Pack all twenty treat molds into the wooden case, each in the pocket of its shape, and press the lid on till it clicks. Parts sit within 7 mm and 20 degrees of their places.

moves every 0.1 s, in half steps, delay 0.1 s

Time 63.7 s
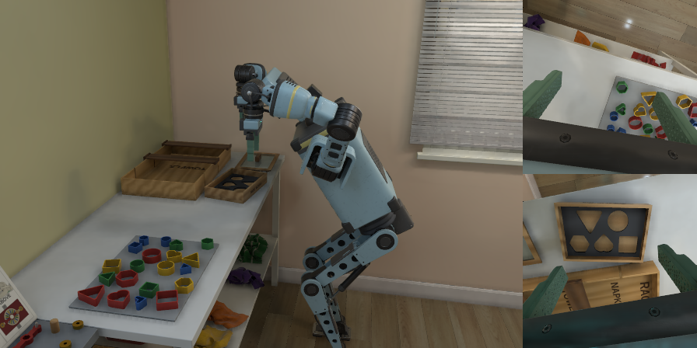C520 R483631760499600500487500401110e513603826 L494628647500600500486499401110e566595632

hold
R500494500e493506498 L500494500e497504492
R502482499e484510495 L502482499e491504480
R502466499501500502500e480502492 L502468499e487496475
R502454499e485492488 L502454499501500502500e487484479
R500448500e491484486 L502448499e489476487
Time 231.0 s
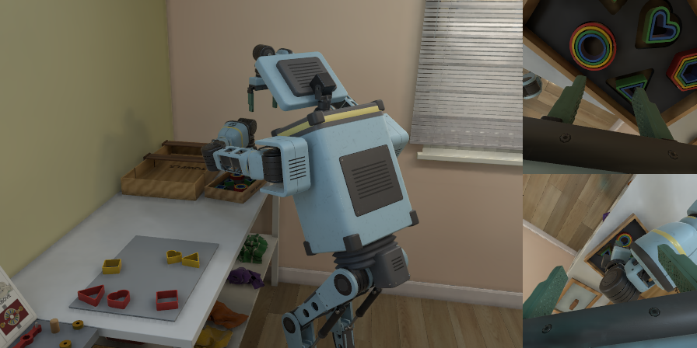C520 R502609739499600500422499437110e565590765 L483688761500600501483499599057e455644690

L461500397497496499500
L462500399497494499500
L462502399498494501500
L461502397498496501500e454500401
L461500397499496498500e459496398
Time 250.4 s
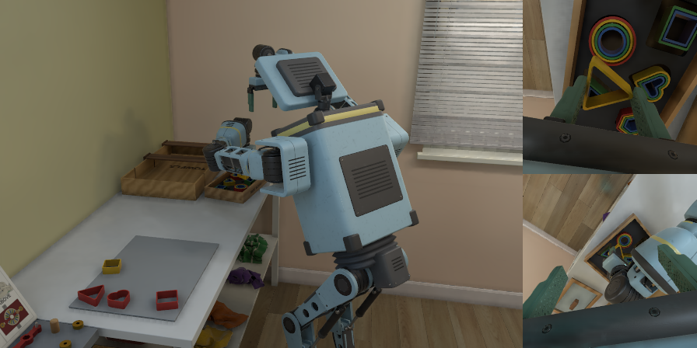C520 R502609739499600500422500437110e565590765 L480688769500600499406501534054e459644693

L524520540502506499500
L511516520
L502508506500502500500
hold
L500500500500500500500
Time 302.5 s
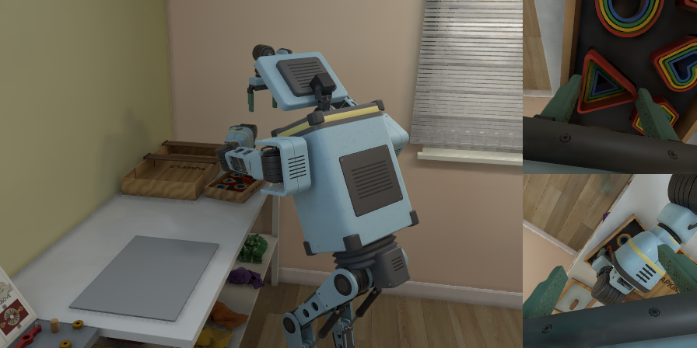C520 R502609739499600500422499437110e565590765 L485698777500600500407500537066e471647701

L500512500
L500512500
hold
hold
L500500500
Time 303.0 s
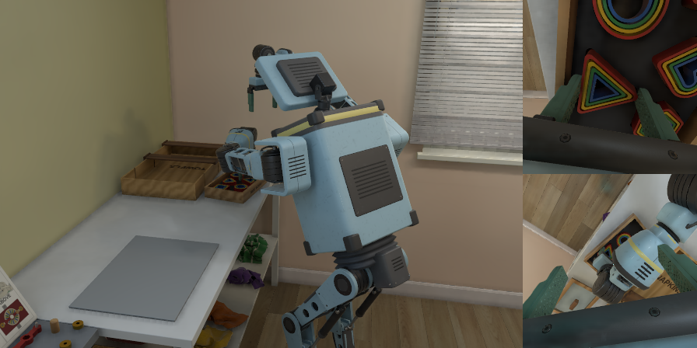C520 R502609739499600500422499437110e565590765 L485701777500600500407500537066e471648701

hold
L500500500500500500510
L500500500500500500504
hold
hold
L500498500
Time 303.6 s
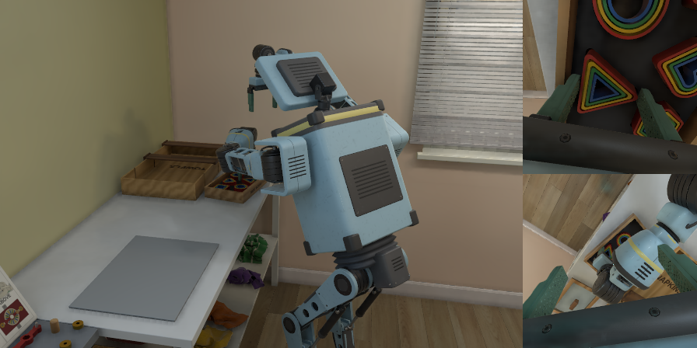C520 R502609739499600500422499437110e565590765 L485701777500600500407500537070e471648701

L500486500
L500470500
L500450500
L500438500
L498446501
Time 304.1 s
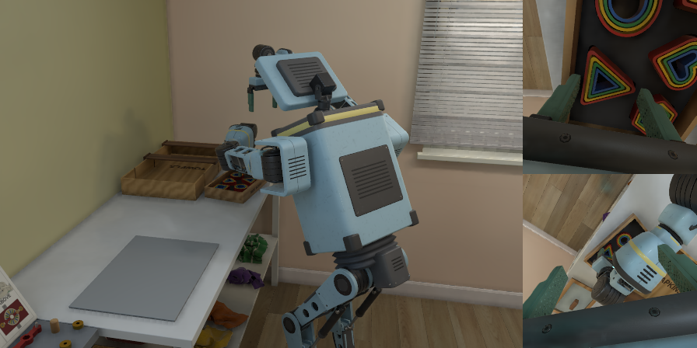C520 R502609739499600500422499437110e565590765 L485695776500600500407500537070e470646701

L500464500
L500482500
L500494500
hold
hold
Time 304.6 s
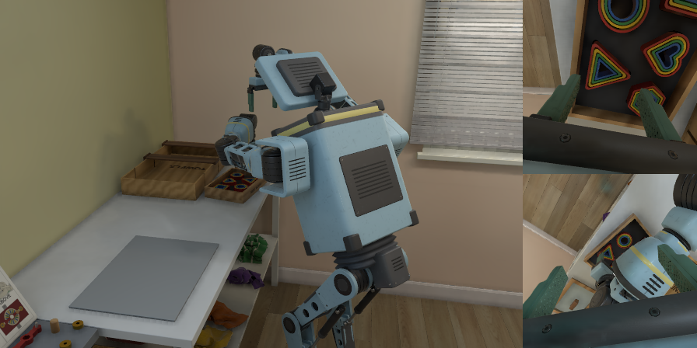C520 R502609739499600500422499437110e565590765 L485686776500600500407500537070e470641702

B502498497
B507494489
B513488478
B520481466
B526475456
B530470448
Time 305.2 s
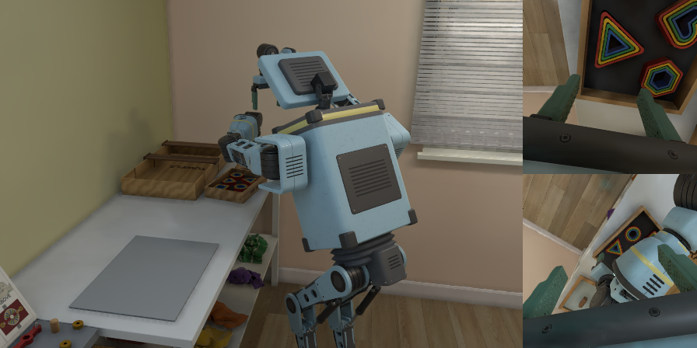C520 R507609749499600501418500442110e573590772 L493686788500600500410500543070e473641715

B533467442
B536465438
B536464437
B535464439
B533466442
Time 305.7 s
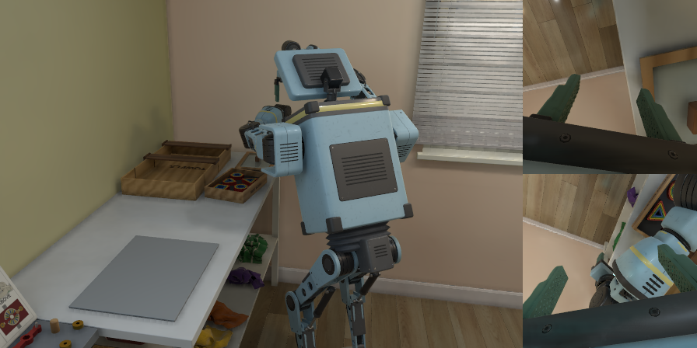C520 R534609788499600500407499462110e603590795 L528686829500600500422500562070e493641762

L501498497 B530470446
B526474454
B521480464
B515486474
B509492485
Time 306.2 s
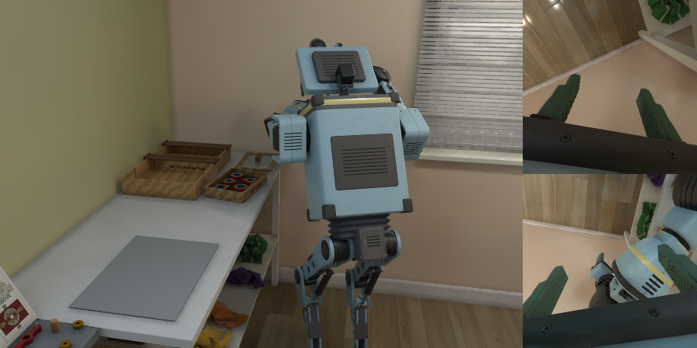C520 R564609815499600500402499480110e632590809 L566686857500600499435500576070e518641797

hold
hold
hold
hold
hold
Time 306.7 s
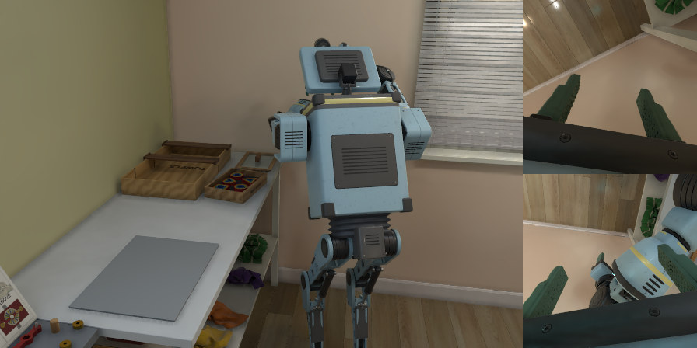C520 R567609817499600501402500483110e636590810 L570686859500600500437500577070e522641801

hold
hold
hold
L484502501500496500467
L461502504500490500500
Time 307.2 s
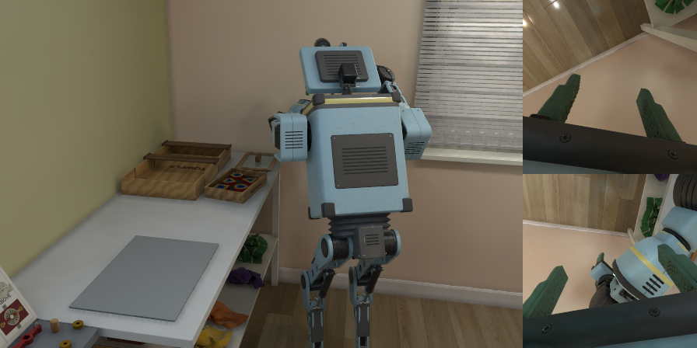C520 R567609818499600501401500483110e636590810 L571686859500600500436500577067e522641801

L432504506500482500500
L412506508500476500500
L399508508500474500500
L396508510500474500500
L394508510500474500500e435502484
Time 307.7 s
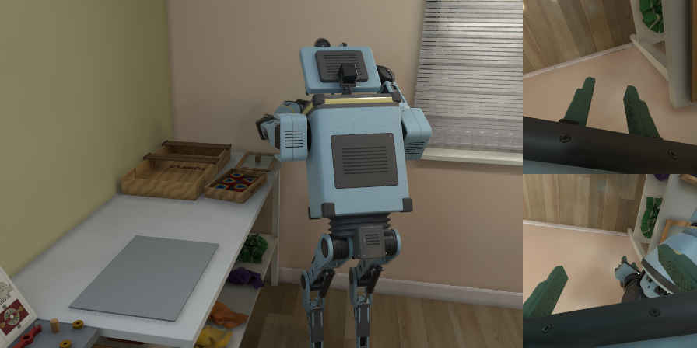C520 R567609818499600501401499483110e636590810 L549687861500600500422500563037e508644799

L391508509500472500500e437498481
L393508508500472500500
L396508510500474500500
L394510510498474501500
L394510510499474503500
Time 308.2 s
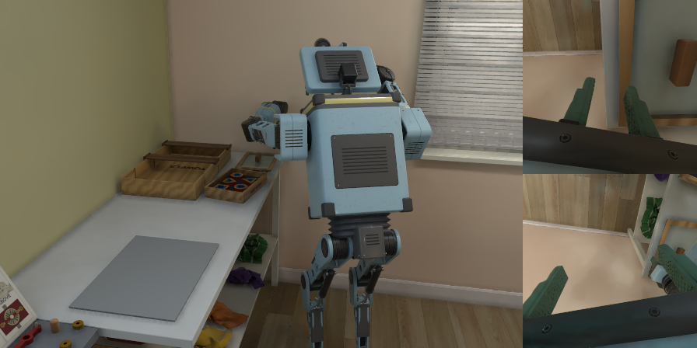C520 R567609818499600501401499483110e636590810 L519690863501600500409501541037e491645793

L401512508501474502500
L418510506502474499500
L439510506500480500500
L461508504501488502500
L482504504501494502500
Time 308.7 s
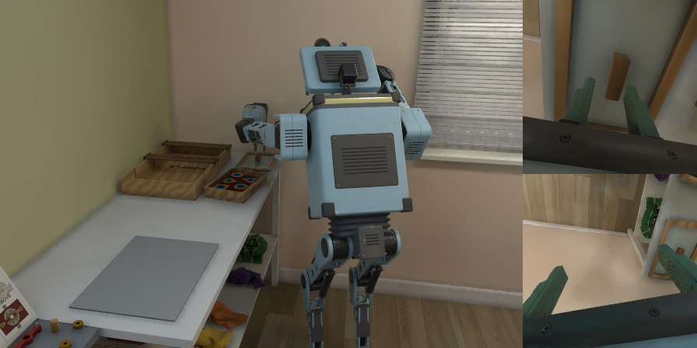C520 R567609818499600501401500483110e636590810 L497693865500600500402500521037e484645789

hold
hold
hold
L499514498
L499532498500502500500
L499542498e499514498
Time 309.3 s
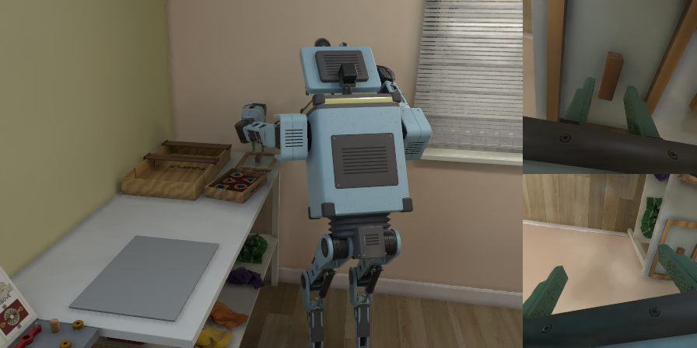C520 R568609818499600501401499483110e636590810 L495694865500600500402500519037e484646789

L502544499e501512497
L500534500
L500524500
L500512500
L500504500
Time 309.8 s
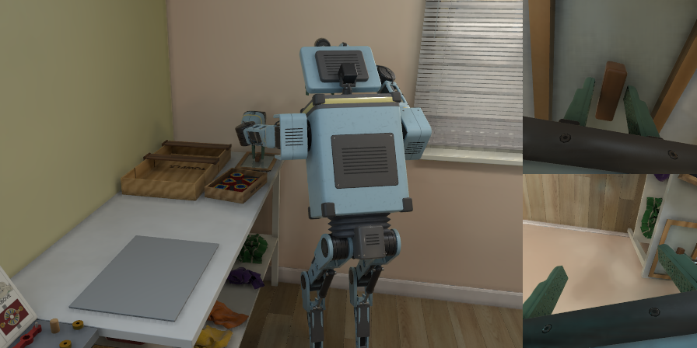C520 R567609818499600501401499483110e636590810 L495704865500600500402500519037e485649789

hold
hold
L500500500500500500464
hold
hold
hold
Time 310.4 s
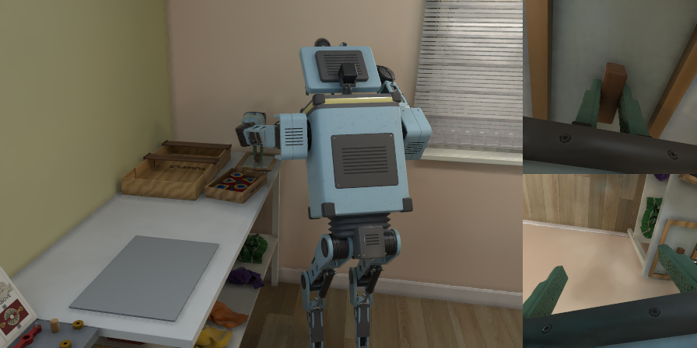C520 R567609818499600501401499483110e636590810 L495704865500600500402500520021e485649789

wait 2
L500490500
L500474500
L501452502
L500436500
L496434489
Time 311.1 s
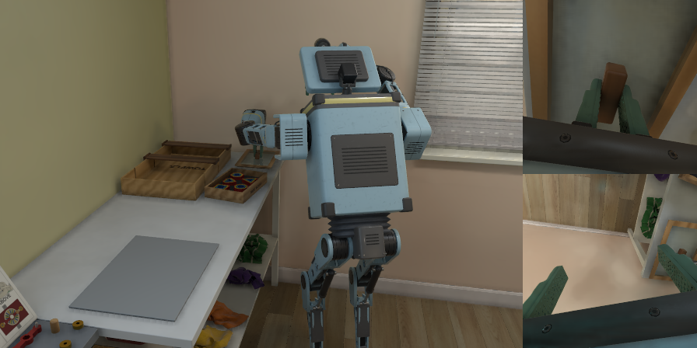C520 R567609818499600501401500483110e636590810 L495699865500600500402500520021e484647789

L492448471
L486468446500502500500
L480484420499506498500
L474490403499506498500e416510427
L472496398497506499500e420502419
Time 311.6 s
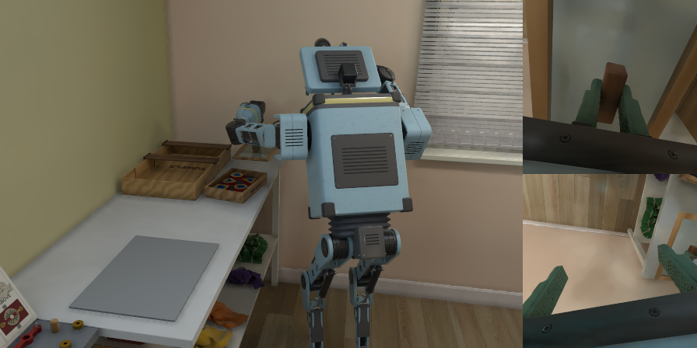C520 R568609818499600501401499483110e636590810 L493687854500600501402500522021e472645780

L474498397497506499500e430504418
L474500397499506498500e437504413
L474500397500506500500e442496410
L474498397
L473500395497504499500
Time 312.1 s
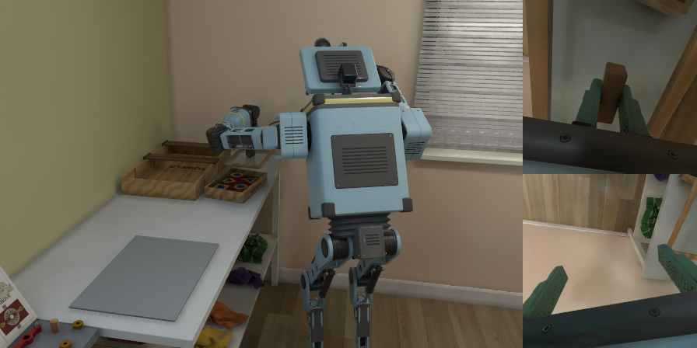C520 R567609818499600501401499483110e636590810 L486687826500600501404499527021e453646757

L474500397497506499500
L475498399497506499500
L472498398500506500500
L473500399500506500500
L474502397497506499500
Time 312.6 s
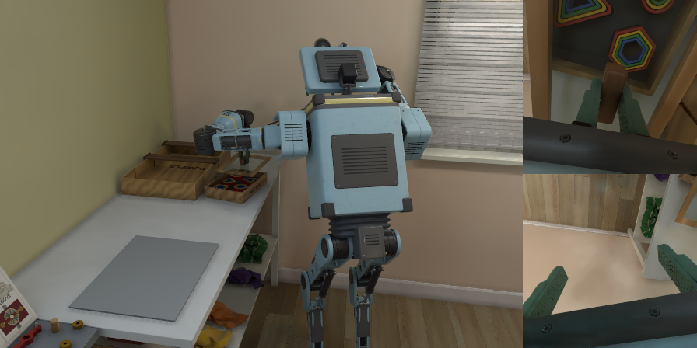C520 R567609818499600501401499483110e636591810 L479687797500600501405499532021e443640729

L476502403499506498500
L477504413500504500500
L482508432498504501500
L489512455
L494510477500502500500
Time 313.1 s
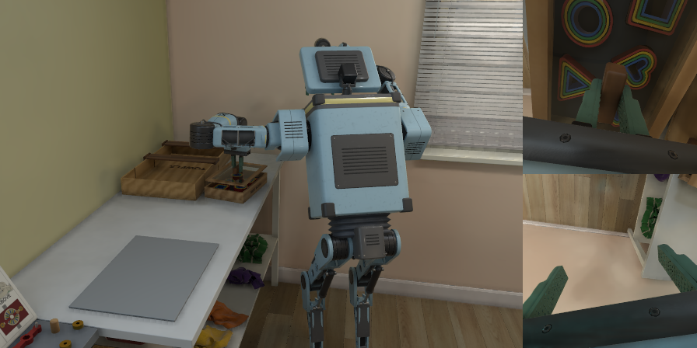C520 R567609818499600501401499483110e636591810 L473689772500600500407500537021e444626702

hold
hold
hold
L500504500
L502508499
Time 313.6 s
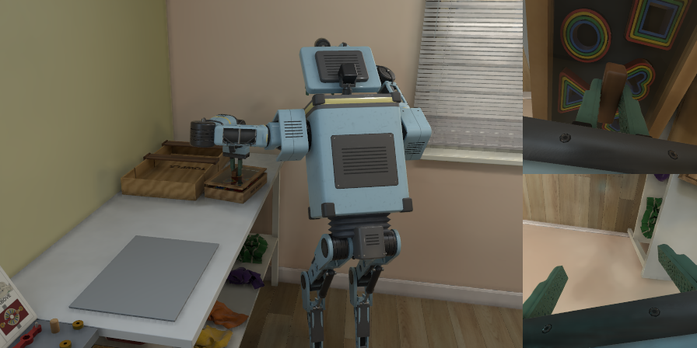C520 R567609818499600501401499483110e636591810 L472690769500600500407500538021e445624698

L502510499
L502510499
L500508500
L500506500
L500504500
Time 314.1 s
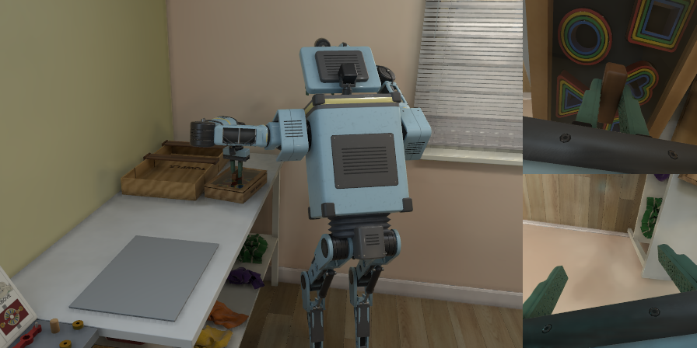C520 R567609818499600501401500483110e636590810 L472693769500600500407500538021e445624699

hold
hold
L500506500
L500514500
L500522500
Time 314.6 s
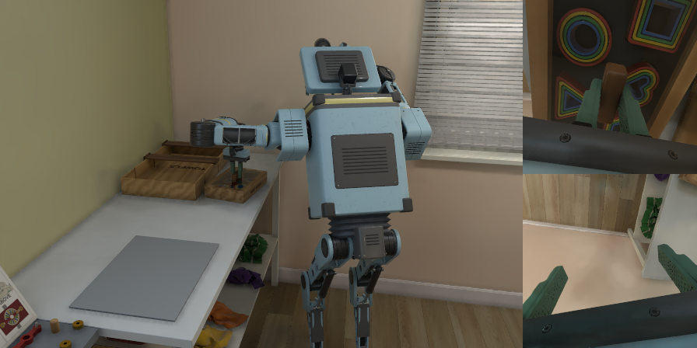C520 R568609818499600501401499483110e636590810 L472694769499600500407499538021e445624699

L500526500
L500528500
L500526500
L500518500
L500508500
L500500500e500506500
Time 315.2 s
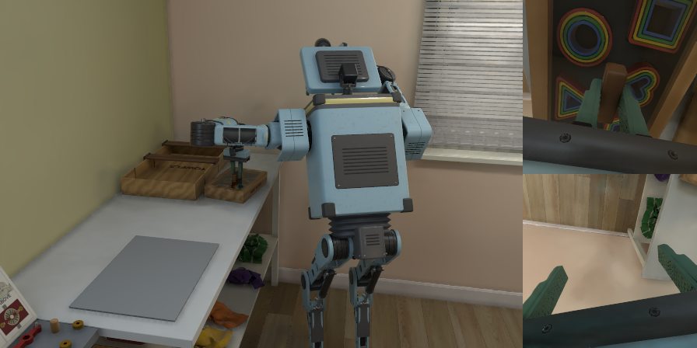C520 R568609818499600501401499483110e636591810 L472694769499600500407499538021e445624699

L500494500e501508496
Le501502497
hold
hold
hold
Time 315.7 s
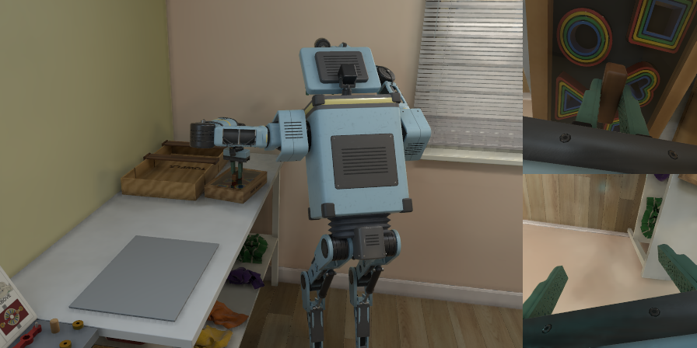C520 R567609818499600501401499483110e636591810 L472694769499600500407499538021e445625699

L500494500500500500529
hold
hold
hold
L500500500
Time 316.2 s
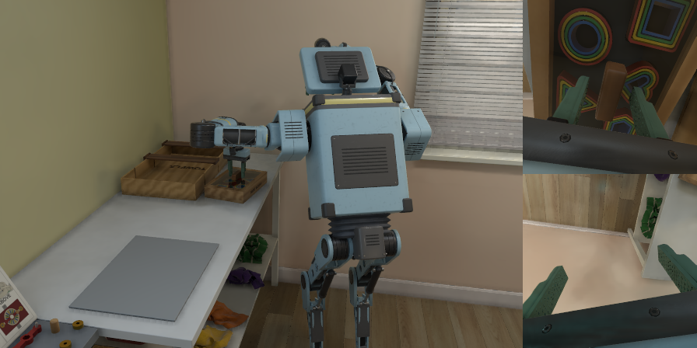C520 R568609818499600501401499483110e636591810 L472693769499600500407499538050e445625699

L500486500
L500468500
L502446499
L503426497
L506416494
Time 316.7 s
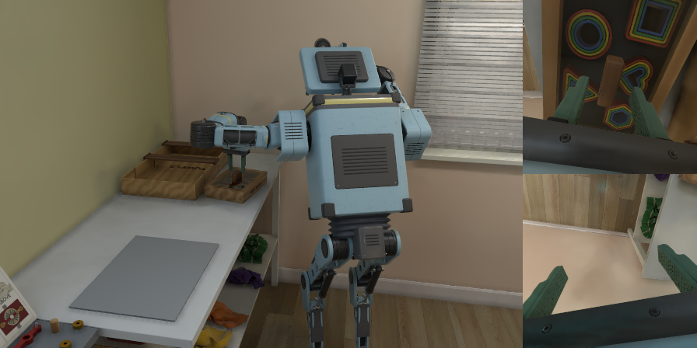C520 R567609818499600501401500483110e636591810 L473684769499600500407499538050e445625698

L509418490
L511434490
L509450490
L504476494
hold
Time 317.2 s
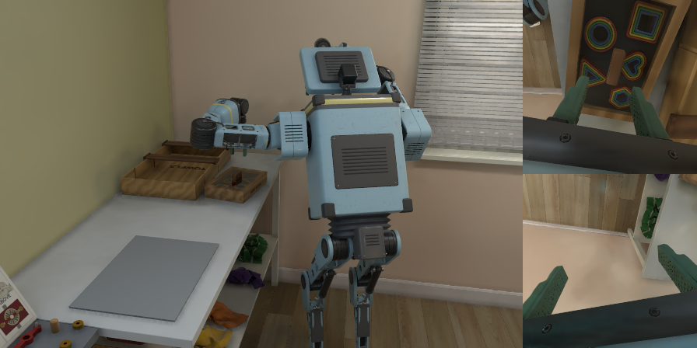C520 R568609818499600501401499483110e636591810 L475666767499600501407499538050e446624697

L500500500
hold
hold
hold
hold
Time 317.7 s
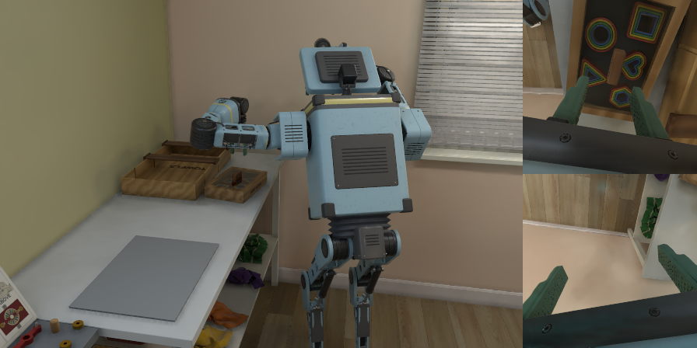C520 R568609818499600501401499483110e636591810 L475666767499600500407499538050e446624697

hold
hold
hold
hold
hold
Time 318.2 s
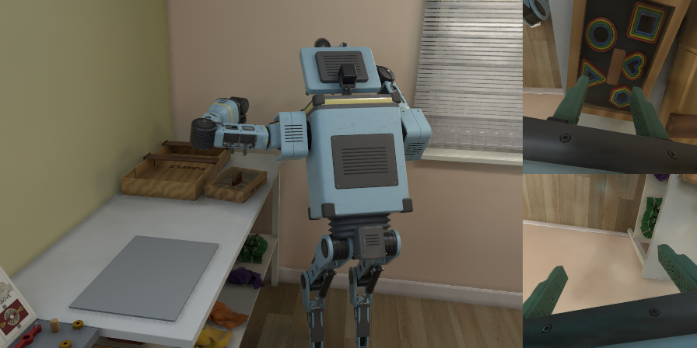C520 R567609818499600501401499483110e636591810 L475666767499600500407499538050e446624697

done
